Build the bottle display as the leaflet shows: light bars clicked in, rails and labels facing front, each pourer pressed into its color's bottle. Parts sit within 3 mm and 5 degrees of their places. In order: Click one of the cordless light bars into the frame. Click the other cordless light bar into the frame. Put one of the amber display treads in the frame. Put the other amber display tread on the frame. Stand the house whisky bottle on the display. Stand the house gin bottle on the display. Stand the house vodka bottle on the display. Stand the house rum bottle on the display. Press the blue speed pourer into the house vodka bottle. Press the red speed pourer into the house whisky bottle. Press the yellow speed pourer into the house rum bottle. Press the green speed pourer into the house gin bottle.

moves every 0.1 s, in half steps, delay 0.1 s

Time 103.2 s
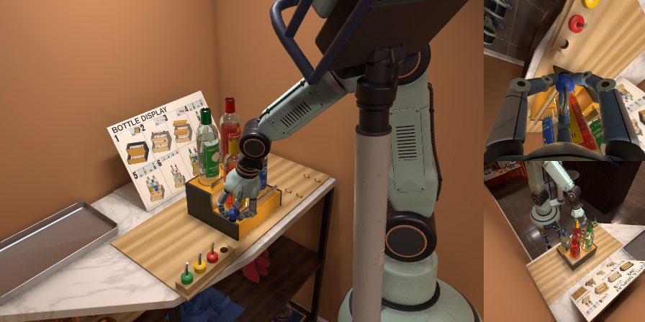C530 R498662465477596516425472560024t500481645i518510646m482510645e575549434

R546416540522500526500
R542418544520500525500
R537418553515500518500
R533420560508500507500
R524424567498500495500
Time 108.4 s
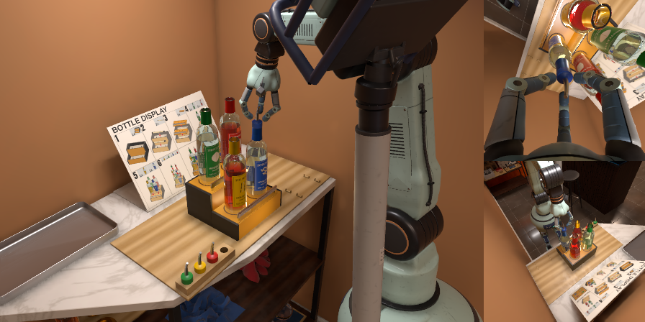C530 R514613512487598513423482561033t500477645i521513646m478512645e579548436

R536470465530500524500t500496501
R523486455524500523500i501501501m499501501
R504502445519500522500
R476528436510498519500
R457548430502496517500
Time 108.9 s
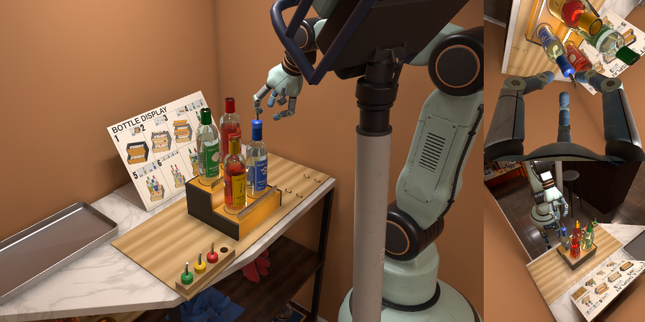C530 R520607502466587536430452553039t500473646i523514647m476513647e599547413

R447558427499496518500
R445562426497496517500
R447566427494496510500
R449570432491498504500
R449576437487498495500
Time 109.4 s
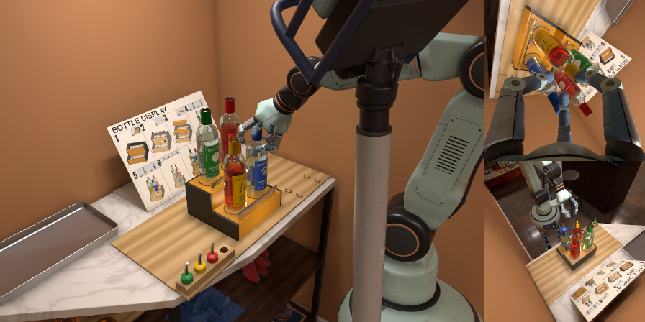C530 R507622482454582535436442551039t500473646i523514647m476514647e608548415

R449580439485498487500
R454584444483498481500
R456586448483500477500
R458588449480500475500
R458590449480500475500
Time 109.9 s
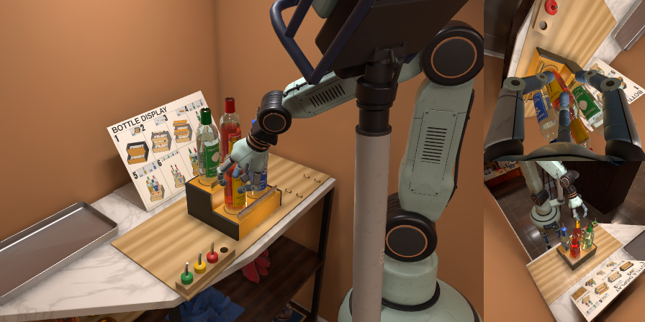C530 R495644465465591524430458557039t500473646i523514647m476514647e592547428

R457588450481500473500
R459588451481500473500
R462588453482500479500
R466584458485498482500
R478566474491498488500
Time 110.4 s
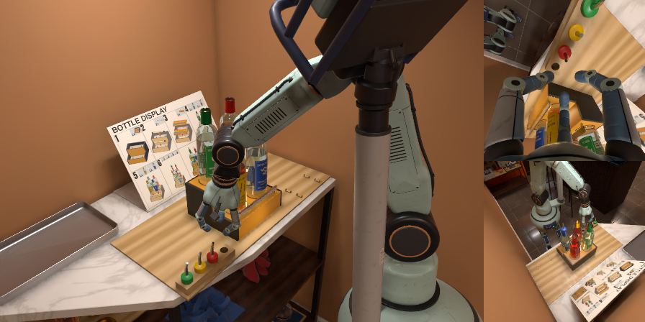C530 R485669451489599508423486562039t500473646i523514647m476514647e561553436

R490548490495500493500
R499524497
hold
R500500500499500502500
hold
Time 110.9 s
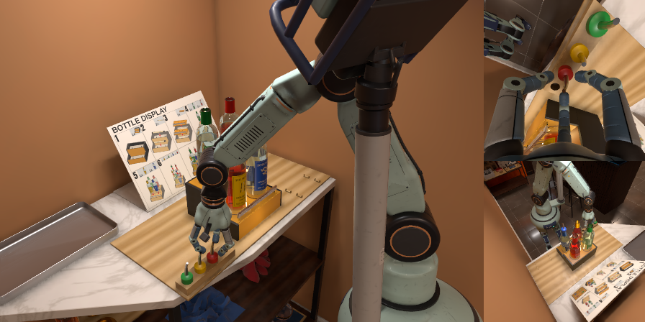C530 R483680447496600504422495563039t500473646i523514647m476514647e550558437

hold
R499514502
R496528503
R495530504
R498524503
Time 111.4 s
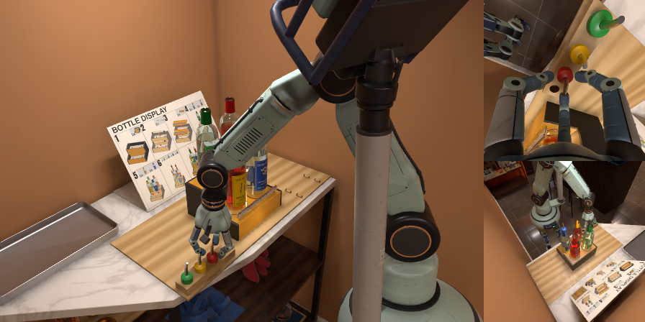C530 R482683447496600503422495563039t500473646i523514647m476514647e548559438

R500522500
R500520500
R500512500
R500504500
hold
